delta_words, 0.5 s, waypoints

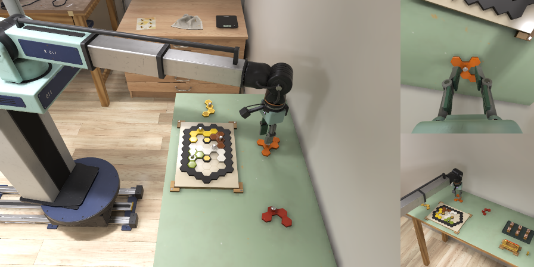R 225 684 657, 0 100 0, -27 0 96, 32. Base. Camera 1606, 0 72 70, 100 0 0

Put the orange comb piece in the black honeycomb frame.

R right 14 down 13 near 1 ccw 4 B500500500
